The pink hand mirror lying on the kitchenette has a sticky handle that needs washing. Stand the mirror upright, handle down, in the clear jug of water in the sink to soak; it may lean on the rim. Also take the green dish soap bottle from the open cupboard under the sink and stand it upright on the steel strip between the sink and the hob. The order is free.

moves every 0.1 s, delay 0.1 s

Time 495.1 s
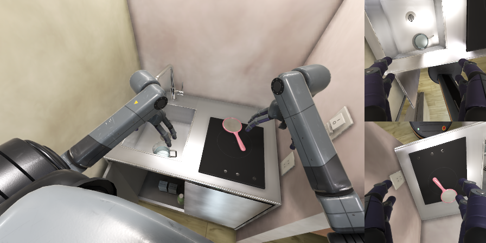C552 R591644350500600500412500548151t522413676i522587676m478587676r478413676e597616249 L470657361500600500588500452151t522588676i522412676m478412676r478588676e401620283

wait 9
R498501500501500499500t500501500i500499500m500499500r500501500 L502501500500499499500t500499500i500501500m500501500r500499500
R490505498506502496500t500509500i500491500m500491500r500509500 L509504502499495494500t500491500i500509500m500509500r500491500e497497502
R481510496512504494500t500512500i500488500m500488500r500512500 L517509504498491489500t500488500i500512500m500512500r500488500e492493503
R478514492516504495500t500511500i500489500m500489500r500511500 L519512505500491486500t500489500i500511500m500511500r500489500e491495495
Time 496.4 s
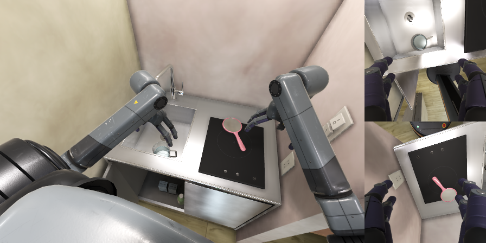C552 R589644349503600504413500549150t522415676i522584676m478584676r478416676e596617247 L472658361504600499589496455150t522585676i522415676m478415676r478585676e400620283

R481517490517501497500t500507499i500490499m500490499r500510499 L518512506503492484500t500492500i500511500m500511500r500489500e497502483
R484523498511495498500t500505500i500489500m500489500r500511500 L514505507504494486500t500495500i500511500m500511500r500489500
R486527510502491498500t500505500i500489500m500489500r500511500 L510495509503497488500t500495500i500511500m500511500r500489500
R489529521496488498500t500507500i500488500m500488500r500512500 L507485513503500489500t500494500i500511500m500511500r500489500
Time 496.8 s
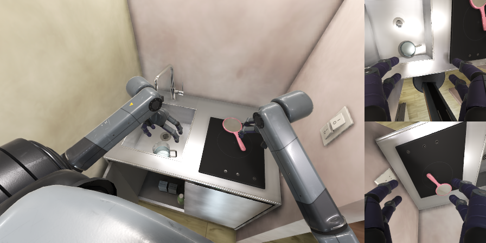C551 R581652348508596525413495549122t522428676i522569676m478569676r478431676e596625233 L481662364525597503591478465122t522572676i522431676m478431676r478569676e399620279

R489528526492487498500t500508500i500489500m500489500r500511500 L505478518503501491500t500493500i500511500m500511500r500489500
R490526526491487498500t500508500i500489500m500489500r500511500 L503474518502502491500t500492500i500511500m500511500r500489500
R490525524491487498500t500508500i500488500m500488500r500512500 L503472516502503491500t500492500i500511500m500511500r500489500
R491525522491486498500t500509500i500488497m500488497r500512497 L504471514502503491500t500491500i500512500m500512500r500488500
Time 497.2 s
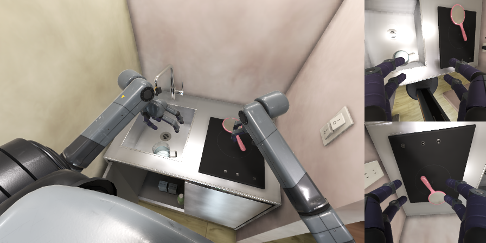C552 R576665357508598516405502532099t522437676i522555676m478555676r478445676e593621243 L484653370539592506587466463100t522563676i522444676m478444676r478556676e401622278

R491525523491486498500t500509500i500488491m500488491r500512491 L504472514502502492500t500491500i500512500m500512500r500488500
R492526524492487499500t500509500i500488483m500488483r500512483 L503475514502501492500t500491500i500512500m500512500r500488500
R494525525493487499500t500510498i500489483m500489483r500511483 L502479514502502493500t500491500i500511500m500511500r500489500
R501523523495486500500t500512491i500492489m500492489r500508489 L502483511502502494500t500489500i500505500m500505500r500495500
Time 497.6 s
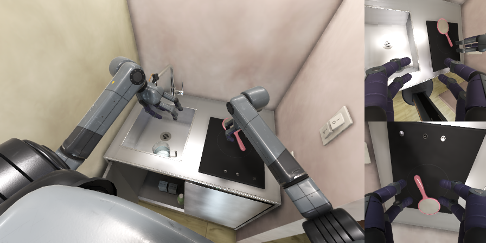C551 R572677368508600503401508510071t522448676i522538667m478538667r478462667e586614260 L486640377551586507580456459075t522552676i522458676m478458676r478542676e404623283

R508520520497486503500t500512486i500497496m500497496r500503496 L502485508502501495500t500488500i500504500m500504500r500496500
R514515515499488505500t500512483i500498499m500498499r500502499 L503489505t500493500i500501500m500501500r500499500
R517509512501490505500t500510491i500497499m500497499r500503499 L502492503500500498500t500494498i500513497m500513497r500487497
R516506508502493504500t500508501i500488495m500488495r500512495 Lt500496500i500501500m500501500r500499500
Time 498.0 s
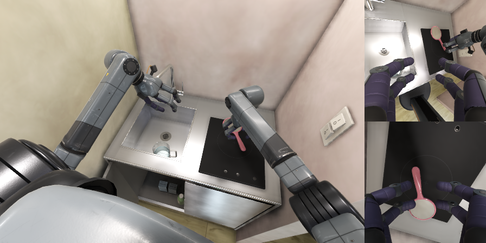C552 R575686377505600498401505489048t522464662i522531656m478531656r478469656e580606271 L487634381556582508576452457056t522539676i522464676m478464676r478536676e406623286

R511503504501496503500t500497503i500499500m500499500r500501500 Lt500491499i500511498m500511498r500489498
R506501502501498502500t500498496i500503501m500503501r500497501 Lt500498501i500495501m500495501r500505501
Rt500500494
Rt500502497i500497499m500497499r500503499
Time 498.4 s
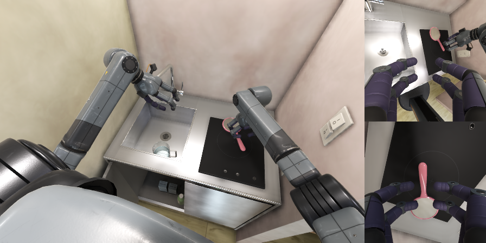C552 R579688379500600500402500482041t522467660i522527655m478527655r478473655e580603273 L487633382558581508576451457041t522532675i522472675m478472675r478528675e406623286

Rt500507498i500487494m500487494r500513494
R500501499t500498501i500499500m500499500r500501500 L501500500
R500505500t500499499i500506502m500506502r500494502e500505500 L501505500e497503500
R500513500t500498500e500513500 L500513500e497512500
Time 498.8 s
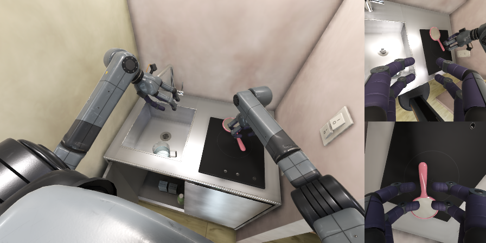C552 R579688379500600500402500482030t522472656i522521652m478521652r478479652e581603273 L487633382558581508576451457049t522534676i522466676m478466676r478534676e406623286

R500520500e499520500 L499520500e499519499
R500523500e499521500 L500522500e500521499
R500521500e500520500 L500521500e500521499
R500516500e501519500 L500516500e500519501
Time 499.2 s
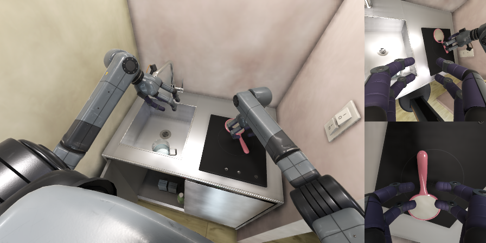C552 R579689379500600500402500482041t522470656i522530656m478530656r478470655e580603273 L487634381558581508576451457049t522534676i522466676m478466676r478534676e406622286

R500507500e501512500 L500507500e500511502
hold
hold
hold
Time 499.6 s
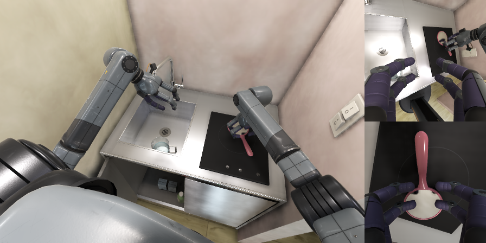C552 R579687379500600500402500482041t522470656i522530656m478530656r478470656e581603273 L487633382558581508576451457049t522534676i522466676m478466676r478534676e406622287

hold
R502501493
R503501486
R506500478
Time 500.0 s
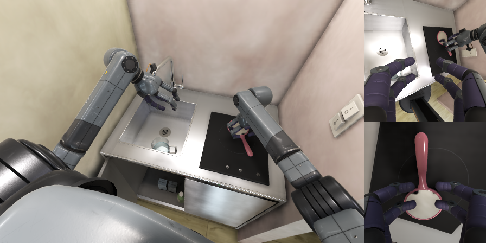C552 R579688378500600500402500482041t522470656i522530656m478530656r478470656e582605271 L487633382558581508576451457049t522534676i522466676m478466676r478534676e406622286

R507500473
R507503471500501500500
R505506475
R503510486
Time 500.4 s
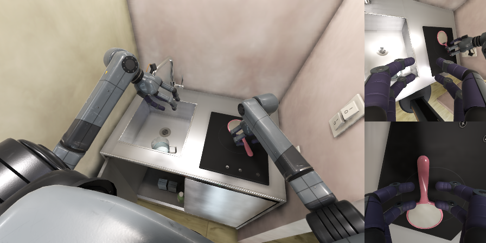C551 R582688368500600501402500482041t522470656i522530656m478530656r478470656e590612260 L487633382558581508576451457049t522534676i522466676m478466676r478534676e406622287

R501513496
R500513500
R500509501
R501505500
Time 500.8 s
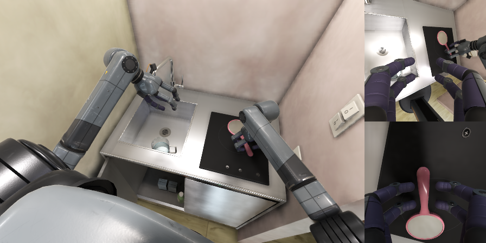C552 R583693364500600500402500483041t522470656i522530656m478530656r478470656e591614256 L487633382558581508576451457049t522534676i522466676m478466676r478534676e406622287

hold
hold
hold
R500502500
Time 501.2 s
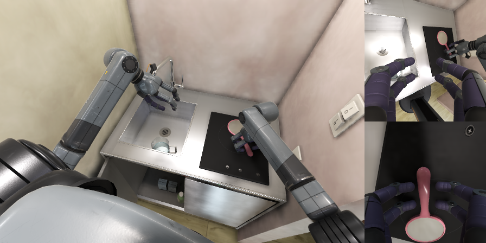C551 R583694364500600500402500483041t522470656i522530656m478530656r478470656e590614257 L487633382558581508576451457049t522534676i522466676m478466676r478534676e406622287

R500503500
hold
hold
R500500500
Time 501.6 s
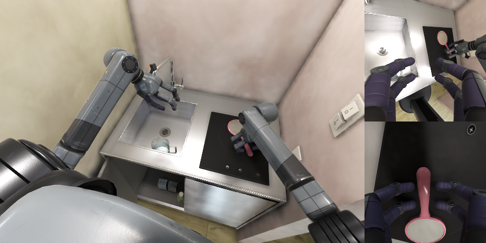C552 R583695364500600500402500483041t522470656i522530656m478530656r478470656e590615257 L487633382558581508576451457049t522534676i522466676m478466676r478534676e406622287

hold
R500501500
R500502500
R500504500
hold
Ri500500501m500500501r500500501
hold
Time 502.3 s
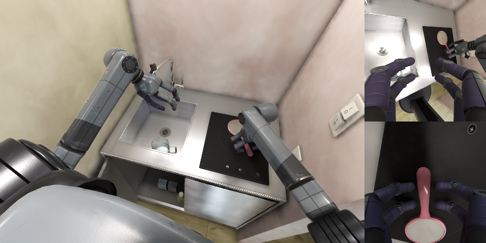C551 R583695364500600500402500483041t522470655i522530655m478530655r478470655e590614257 L487633382558581508576451457049t522534676i522466676m478466676r478534676e406622287

hold
Rt500505501i500496501m500496501r500504501
Rm500495500r500505500
Rt500504500i500495500r500505500
Rt500502500i500495500m500495500r500505500
Ri500495500m500495500r500505500
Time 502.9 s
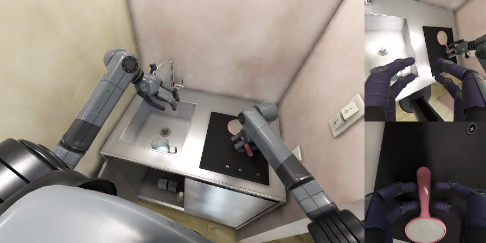C551 R583695364500600500402500483033t522474656i522527655m478526656r478474656e590614257 L487633382558581508576451457049t522534676i522466676m478466676r478534676e406622287

Rt500502500r500505500
Rt500503501i500496501m500496501r500505501
Rt500503501i500496501m500496501r500504501
Rt500503500i500496500m500495500r500505500
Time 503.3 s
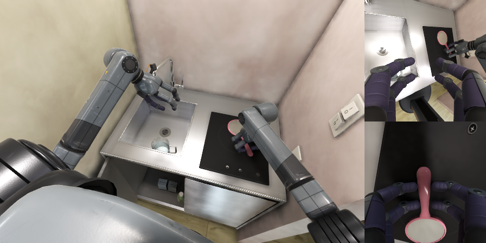C551 R583695364500600500402500483026t522477655i522522655m478521655r478479656e590614257 L487633382558581508576451457049t522534676i522466676m478466676r478534676e406622287

Rt500504500i500501500m500495500r500500499
Rt500499500i500501500m500495500r500499500
Rt500501499i500496498m500497498r500504498
Rt500504498i500490496m500492496r500510496
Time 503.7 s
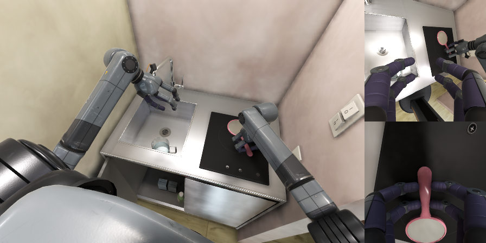C551 R583695364500600501402500483023t522479656i522521656m478518656r478480656e590614257 L487633382558581508576451457049t522534676i522466676m478466676r478534676e406622287

Rt500508496i500486494m500488494r500515493
R500502499t500509496i500487494m500488494r500515493
R499498499
R499492499
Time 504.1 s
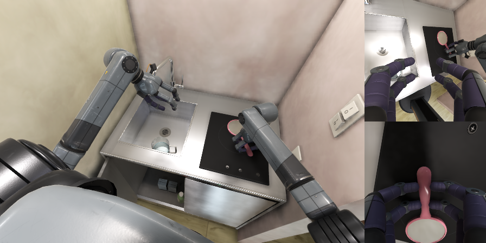C552 R583696364500600501402500483020t522479655i522519655m478516655r478482655e590614257 L487633382558581508576451457049t522534676i522466676m478466676r478534676e406622287

R498484500
R495478501m500488493r500513493 L500500499
R488472505502499501500
R481468508504497502500
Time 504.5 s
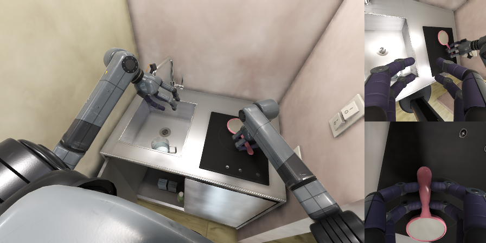C552 R582690364500600500402500483020t522480655i522519655m478516655r478483655e591614256 L487633382558581508576451457049t522534676i522466676m478466676r478534676e406622287

R476473511508495504500
R473482513512492506500
R473489514514491506500
R474491515515491507500
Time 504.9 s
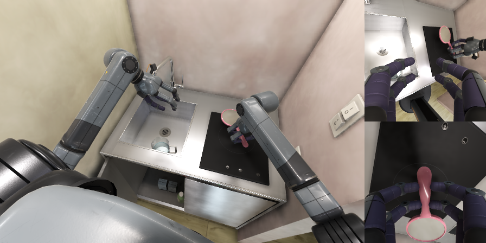C552 R572679369494599511403497475020t522480655i522519655m478516655r478483655e592615254 L487633382558581508576451457049t522534676i522466676m478466676r478534676e406622286

R475493514515491507500
R476493514516491507500 L500500500501500500500
R476494514515491507500 L501499501503500499500
R476493514515491507500 L502498503505500497500
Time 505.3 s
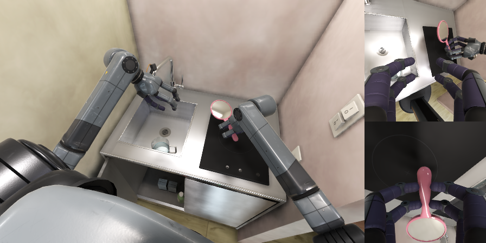C552 R560675376482593531408495460020t522480655i522519655m478516655r478483655e592618249 L487633382558581508576451456049t522534676i522466676m478466676r478534676e406622286

R475493513515491508500 L504497505508499495500
R476494514516491508500 L506496506510499493500
R476495514516491507500 L508495507513499492500
R476494514515491507500 L508495509515498492500
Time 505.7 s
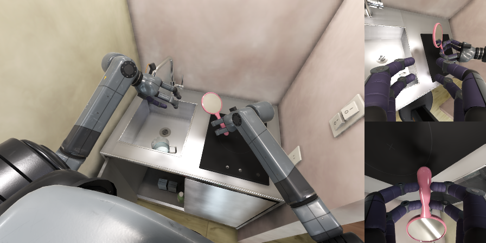C552 R548672383467582547415496447020t522480655i522519655m478516655r478483655e591621246 L489632384563575518572451452049t522534676i522466676m478466676r478534676e407625281

R475494514515491507500 L508495510515498491500
R475495514515491507500 L508496510514498491500
R475495515515491507500 L507496508513498492500
R476494516515491507500 L505496507512499493500
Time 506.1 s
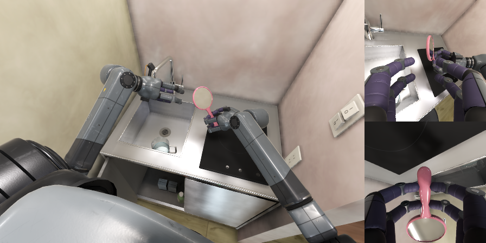C552 R536669390452566558424501435020t522480655i522519655m478516655r478483655e588622246 L493629389571561535567453443049t522534676i522466676m478466676r478534676e412629272

R477494514514492507500 L504497505509499495500
R480495512512493506500 L503499503505499497500
R485497509508495504500 L502500501503499498500
R490497506505497503500
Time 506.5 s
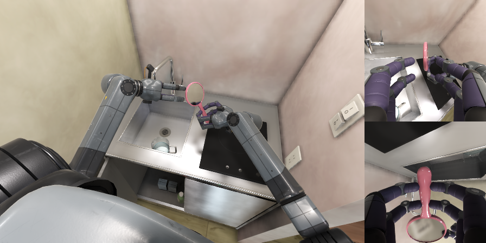C552 R526666397439548563432509427020t522480655i522519655m478516655r478483655e585622249 L495627392575550543565456437049t522534676i522466676m478466676r478534676e415631266

R496498503503498502500 L500500500500500500500
hold
hold
R500500499
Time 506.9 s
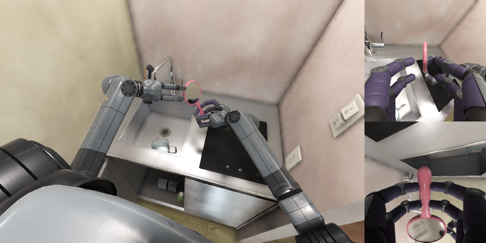C552 R523665399436543563434511425020t522480655i522519655m478516655r478483655e583621251 L495627392575549544565457437049t522534676i522466676m478466676r478534676e416631265

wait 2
L504501503498501501500t500494500i500505500m500505500r500495500
L509503508497501501500
L514507512496501502500r500495500
L518511514496501502500t500498500i500502500m500502500
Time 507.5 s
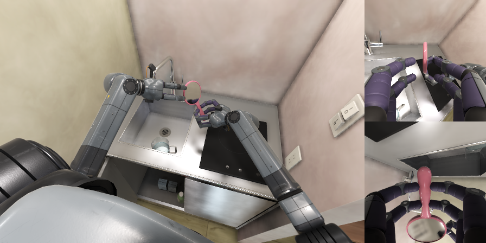C551 R523665399436543563434511425020t522480655i522519655m478516655r478483655e584622251 L497628394575551542564456438041t522530676i522469676m478469676r478531676e416631269

L520512513t500493498i500510498m500510498r500490498
L520513510t500499500i500502500m500502500r500499500
L515510507t500501500
L510506504
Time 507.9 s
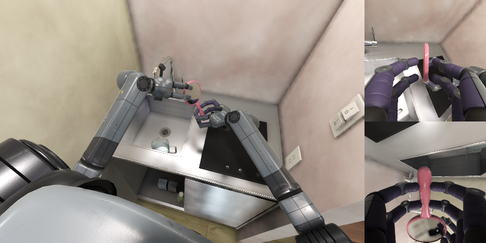C552 R523665399436544563434511425020t522480655i522519655m478516655r478483655e584622251 L505634399575553539565454439029t522524675i522476675m478476675r478524675e419632277

L505503502
hold
hold
hold
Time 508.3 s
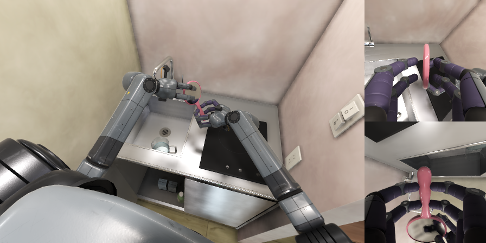C552 R523665399436543563434511425020t522480655i522519655m478516655r478483655e584622251 L508636401575553539565455439035t522527676i522473676m478473676r478527676e421632278

hold
Lt500496500i500503500m500503500r500496500
Lt500495500i500504500m500504500
Li500504500m500504500r500496500
Lt500495500i500504500m500504500r500496500
Lt500495500i500504500m500504500r500496500
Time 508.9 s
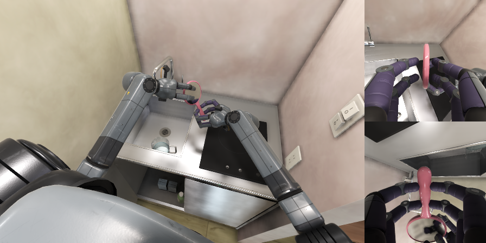C552 R523665399436543563434511425020t522480655i522519655m478516655r478483655e584622251 L508636401575553539565455439027t522523676i522476676m478476676r478524676e421632278

Lt500495500i500504500m500504500r500496500
Lt500495500i500504500m500504500r500496500
Lt500495500i500504500m500504500r500496500
Lt500495500i500504500m500504500r500496500
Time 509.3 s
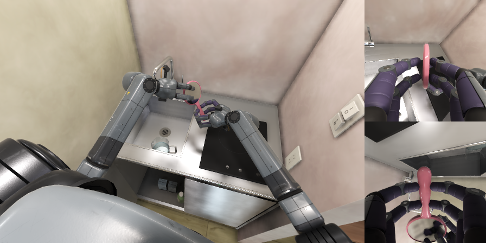C552 R523665399436543563434511425020t522480655i522519655m478516655r478483655e584622251 L508636401575553539565455439017t522517676i522481676m478481676r478519676e421632278

Lt500495500i500504500m500504500r500496500
Ri500488495m500487492 Lt500501500i500504500m500504500r500496500
Li500499500m500505500r500496500
Li500499500m500499500r500496500
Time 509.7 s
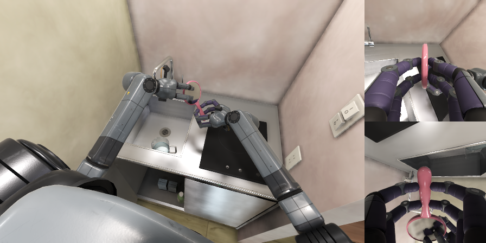C552 R523665399436544563434511425020t522480655i522519655m478516655r478483655e584622251 L508636401575553539565455439010t522513676i522484676m478485676r478515676e421632278

Lt500494498i500506498m500505498r500495498
Lt500487495i500517493m500515493r500485493
Lt500481492i500525488m500525488r500476488
Lt500481491i500526487m500527487r500475487
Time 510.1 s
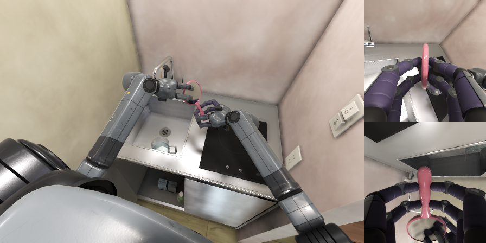C552 R523665399436544563434511425020t522480655i522519655m478516655r478483655e584622251 L508636401575553539565455439008t522513676i522486675m478486676r478513675e421632278

Lm500526487
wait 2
Rt500504499i500494498m500493497r500507497
Rt500501500i500499500m500499500r500501500
Rt500498500i500501500m500501500r500499500
Rt500497499i500502499m500502499r500498499
Rt500496499i500503499m500503499r500497499
Rt500493500i500508500m500510500r500490500
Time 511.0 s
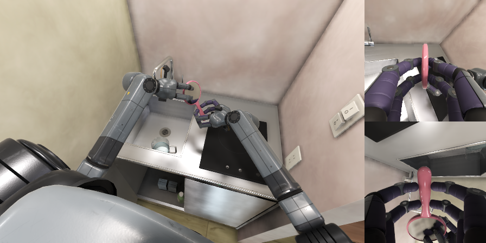C552 R523665399436543563434511425024t522478655i522521655m478518656r478481656e584622251 L508636401575553540565455439006t522512675i522486675m478487675r478512675e421632278

Rt500493501i500510501m500512500r500489500
Ri500507501
Rm500504500r500496500
hold
